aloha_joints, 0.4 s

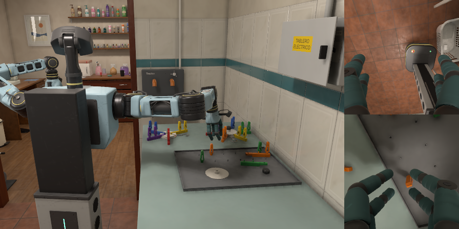R joints 77 125 -79 116 -94 79 10, 259 -593 109, 10 -20 -98, -95 28 -16, 25, tips 19 -21 131, 19 21 131, -19 20 131, -19 -20 131. L joints 138 65 -118 113 113 -98 134, 406 283 226, 0 0 -100, 0 -100 0, 112, tips 19 66 131, 19 -66 131, -19 -66 131, -19 66 131. Torso joints 703. Base. Camera -996 -483 582, 96 8 -28, 8 -100 -1
[2.403, 1.138, -2.061, 1.968, 1.978, -1.705, 2.344, 1.00, 0.019, 0.066, 0.131, 0.019, -0.066, 0.131, -0.019, -0.066, 0.131, -0.019, 0.066, 0.131, 1.345, 2.188, -1.383, 2.029, -1.635, 1.383, 0.168, 0.23, 0.019, -0.021, 0.131, 0.019, 0.021, 0.131, -0.019, 0.020, 0.131, -0.019, -0.020, 0.131, 0.703, 0.000, 0.000, 0.000]

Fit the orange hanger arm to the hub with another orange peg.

[2.403, 1.138, -2.061, 1.967, 1.979, -1.704, 2.344, 1.00, 0.019, 0.066, 0.131, 0.019, -0.066, 0.131, -0.019, -0.066, 0.131, -0.019, 0.066, 0.131, 1.354, 2.240, -1.411, 2.138, -1.603, 1.362, -0.166, 0.23, 0.019, -0.020, 0.131, 0.019, 0.021, 0.131, -0.019, 0.020, 0.131, -0.019, -0.020, 0.131, 0.703, 0.000, 0.000, 0.000]
